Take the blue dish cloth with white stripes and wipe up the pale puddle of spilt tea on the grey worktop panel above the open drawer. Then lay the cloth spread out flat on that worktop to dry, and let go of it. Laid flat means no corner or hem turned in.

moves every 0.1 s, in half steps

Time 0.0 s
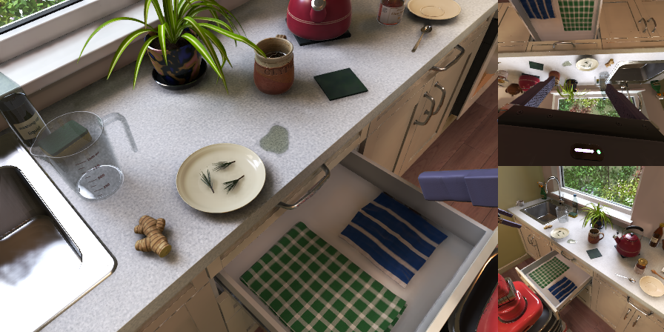C550 R545575308449567553421488440128

R500498500
R500504502498502500500
R498514508492508500492
R499530516486516503500
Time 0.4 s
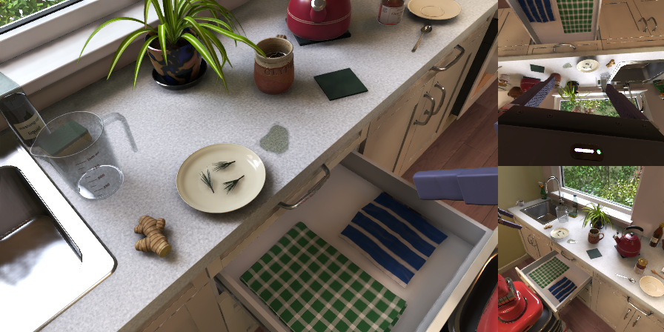C550 R545578309451569553419485444128

R499546522480522503484
R499562530474530505500
R499574536468538505476
R499582538464542505500
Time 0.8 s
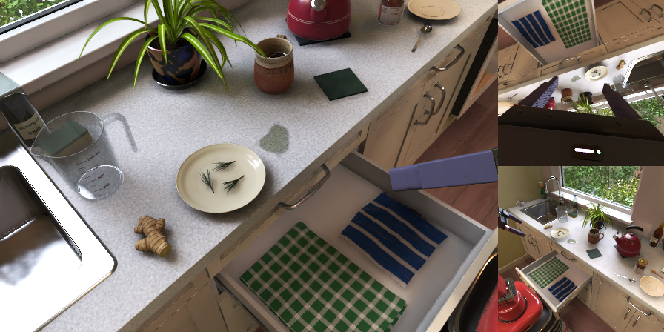C550 R545592316461578548409473469107

R499582536464544507483
R501582534464546509500
R503580534466548509491
R503578536468548509500
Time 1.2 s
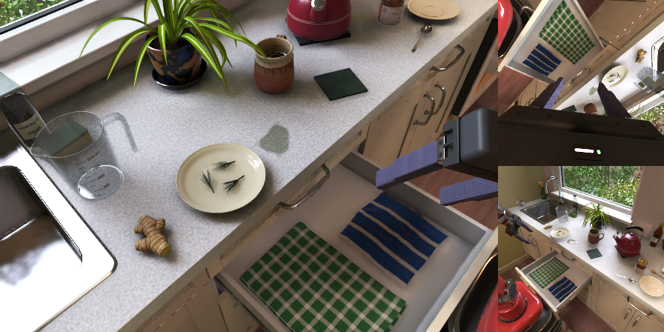C550 R545610323471587539407464511086

R501578534468548509490
R503578534470548509500
R503578534472550509488
R503580534472550509500
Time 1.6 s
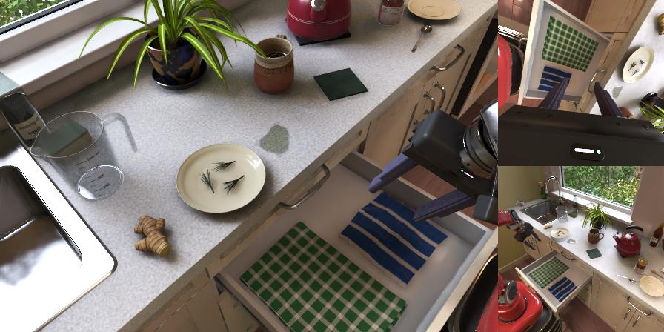C550 R545626330477593530419465547067

R503582534472550509486
R505584534474552509500
R509588534476552507483
R511594536476552507500
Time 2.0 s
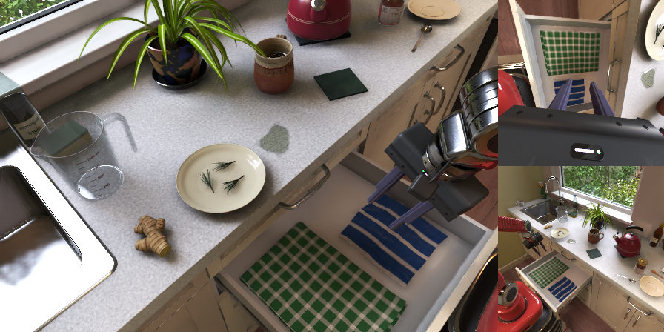C550 R547647338481597518450475583040

R515602535478552507483
R519608531480552505500
R523612525482548503500
R529616517484542501500
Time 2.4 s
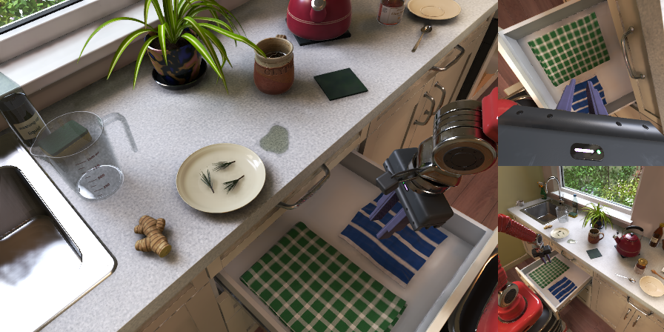C550 R551671344484598510485487598028

R534616509488536496500
R538614501490526494500
R540610491492518494500
R539596485494512492500
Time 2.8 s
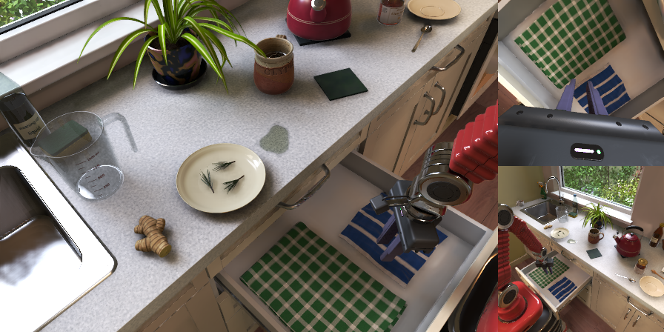C550 R560696343490599505503495600028

R537578481496506492500
R527556483496502494500
R519536485
R512518492
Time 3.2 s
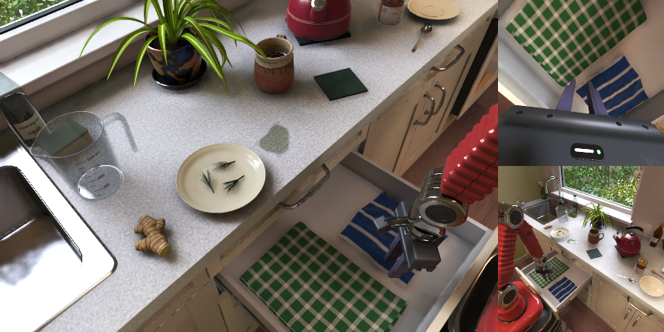C550 R565707340493600503505497600028

hold
R500498500
hold
hold
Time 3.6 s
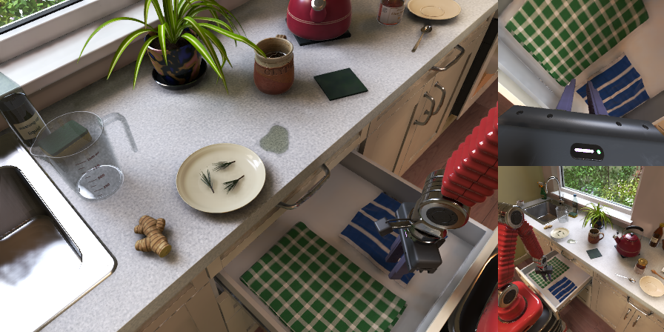C550 R565707340493600503505497600028

R500498500500500498500
R502500500
R508508498
R516518495498500498500
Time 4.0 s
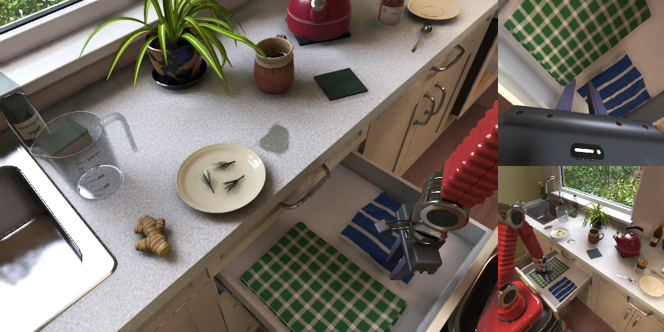C550 R567709340494600503505497600028

R524530495498498496500
R530540495498498494500
R534544493498500494500
R532542493498500494500
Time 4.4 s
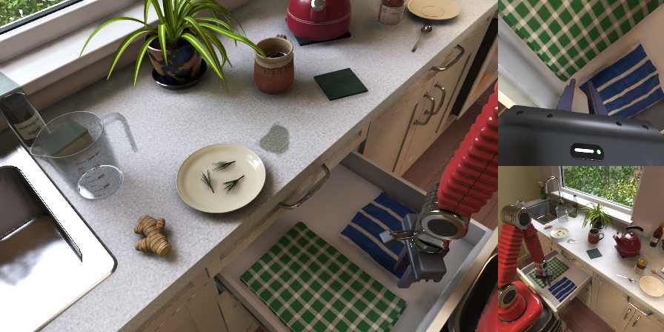C550 R573718338498600501504499600028

R524534495
R512524498500500498500
R506518500
R502518500
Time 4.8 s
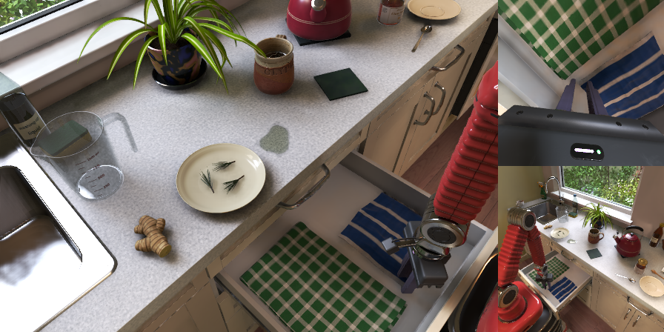C550 R576723338500600500504500600028

R500516500
R500514500
hold
R502504500498500500500
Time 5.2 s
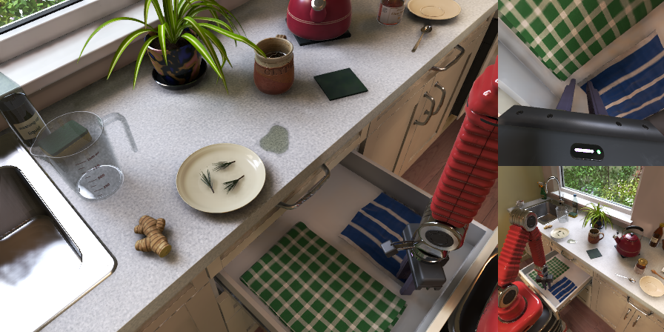C550 R576725338500600501504499600028

hold
hold
hold
hold
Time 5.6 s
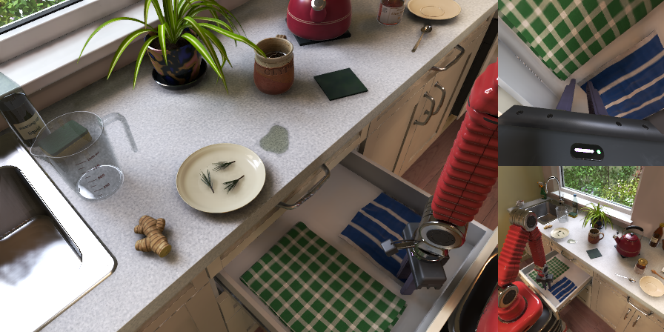C550 R576725338500600500504500600028

hold
R500508500
R500510498
hold
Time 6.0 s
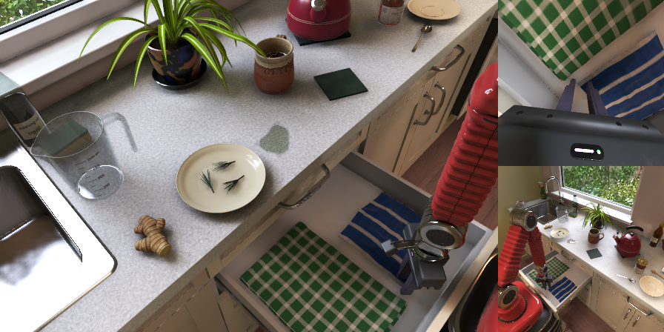C550 R576725338500600500504500600028

R500502500500500500500
hold
R500500500
hold
